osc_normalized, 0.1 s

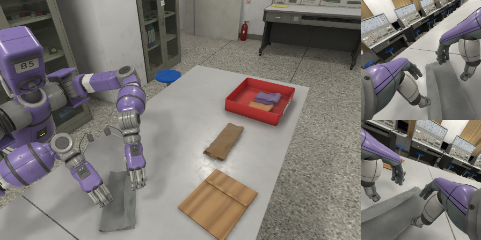R 588 -102 870, 13 16 -98, 93 -36 6, 62, tips 15 8 125, 21 85 125, 4 86 125, -12 86 121. L 634 -10 869, -6 -20 -98, -84 54 -5, 63, tips 15 -8 124, 21 -86 126, 4 -86 125, -13 -86 121. Base. Camera 1104 -385 1543, -44 68 -59, 85 52 -4

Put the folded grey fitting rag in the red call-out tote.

[-0.016, 0.014, -0.011, 0.011, 0.005, -0.093, -0.30, 0.000, 0.000, 0.000, 0.000, 0.000, 0.000, 0.000, 0.000, 0.000, 0.000, 0.000, 0.000, 0.004, -0.028, -0.014, -0.003, 0.006, -0.101, -0.30, 0.000, 0.000, 0.000, 0.000, 0.000, 0.000, 0.000, 0.000, 0.000, 0.000, 0.000, 0.000, 0.000, 0.000, 0.000]
